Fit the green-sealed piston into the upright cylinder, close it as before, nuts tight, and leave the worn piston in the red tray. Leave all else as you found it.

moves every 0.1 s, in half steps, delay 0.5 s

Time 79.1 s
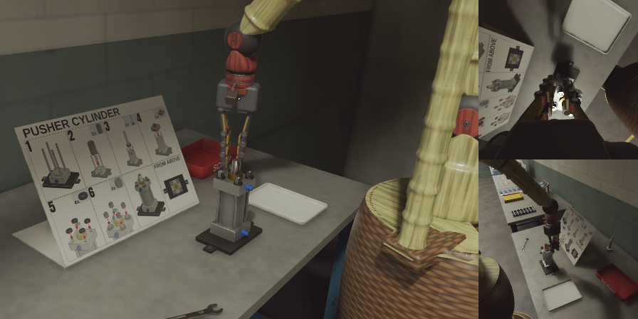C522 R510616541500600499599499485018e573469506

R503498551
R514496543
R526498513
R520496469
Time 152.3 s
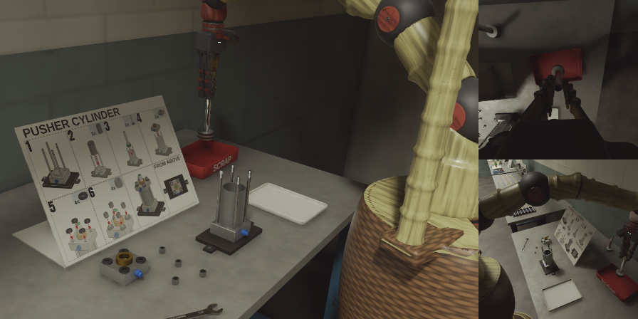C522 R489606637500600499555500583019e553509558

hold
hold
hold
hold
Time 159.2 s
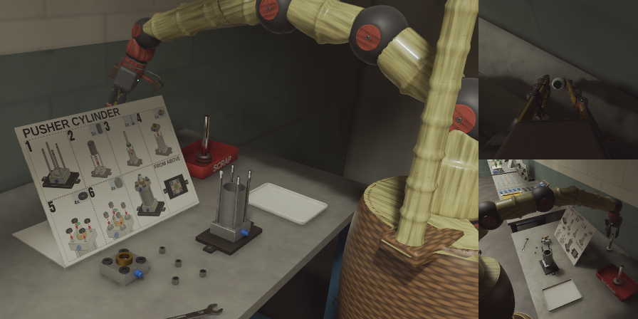C522 R421623605463593502506500600037e530527544

hold
hold
hold
R504482499
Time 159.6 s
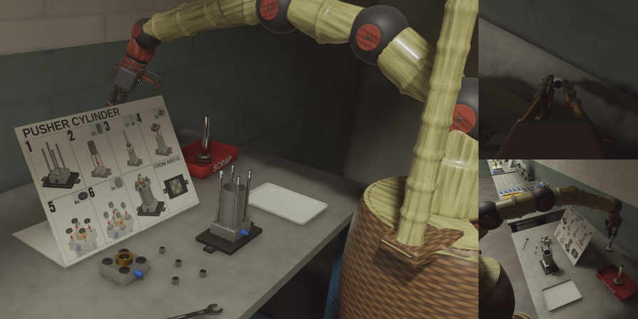C522 R422623605463593502506500600019e530527544

R504464499
R504430499
R507402497
R509380496
R512372492
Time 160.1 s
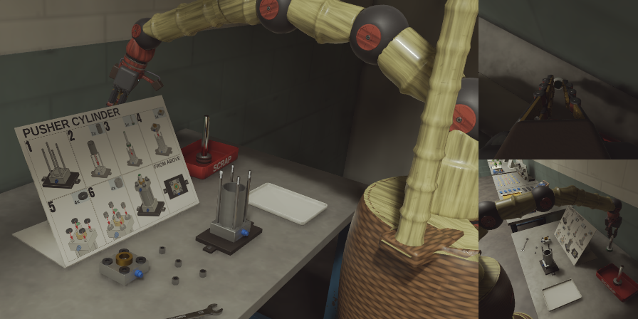C522 R422623605463593503506500600019e530527544

R514370490
R517372487
R524374482
R529374477
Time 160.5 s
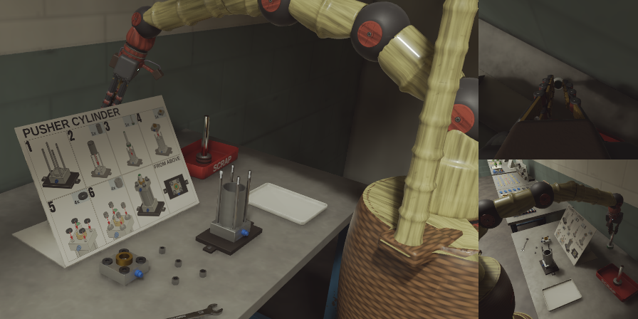C522 R422610605463593502506500600019e532519542

R538380469500496502500
R548386460500494502500
R558394452500492500500
R565400445500492500500
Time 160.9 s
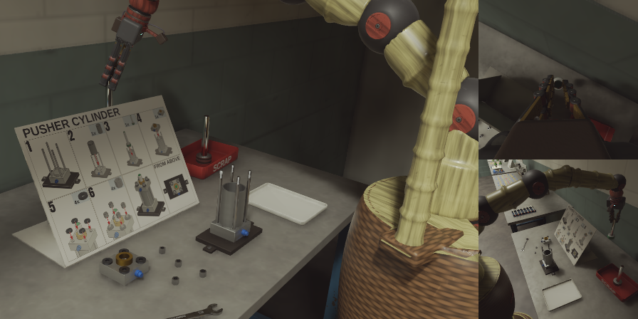C522 R424586603463593502506500600019e536507539

R568408440500492500500
R573414436500494500500
R580434430498494498500
R585454424498492498500
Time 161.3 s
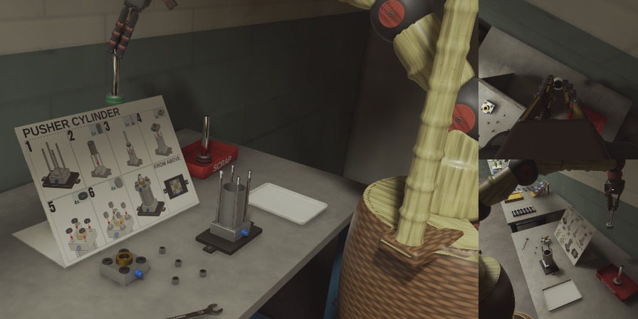C522 R432563597462593502504500600019e546490532

R590488421498492500500
R590512421498492500500
R592532422498492498500
R588536423498492498500
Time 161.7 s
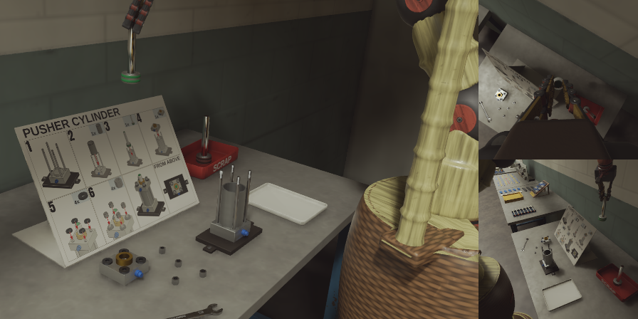C522 R445547585462592500499499600019e560474521

R588540423498494498500
R590540423498494498500
R590538423498492498500
R589538425498492498500
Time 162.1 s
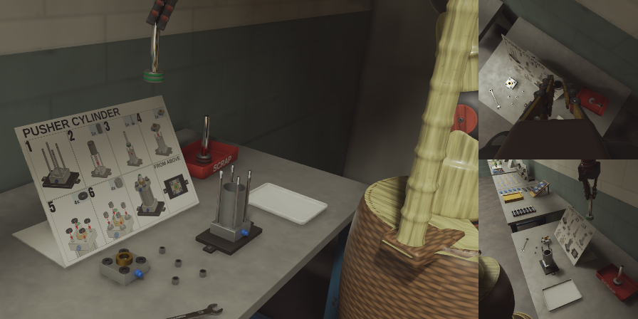C522 R463546569462592498494499600019e577463509

R589538425498492498500
R587540425498492498500
R588540423498492498500
R585540424498494498500
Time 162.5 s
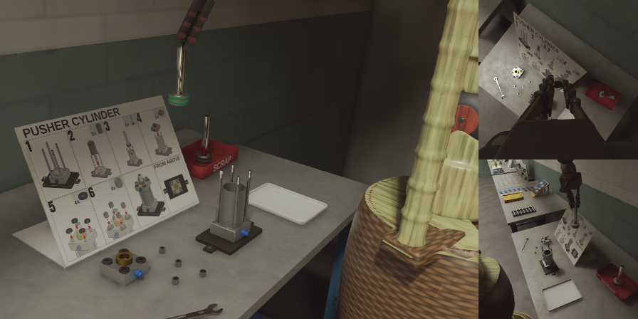C522 R480555554462592497490499599019e591458498

R575542435498494500500
R563546449
R538544472
R516538489500498498500
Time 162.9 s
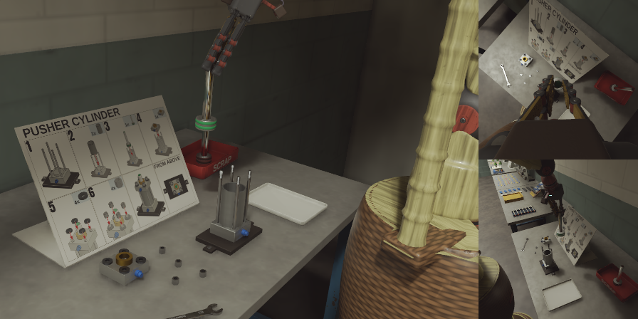C522 R497564539462593495484499599019e605456489

R504520499
hold
hold
R507492497
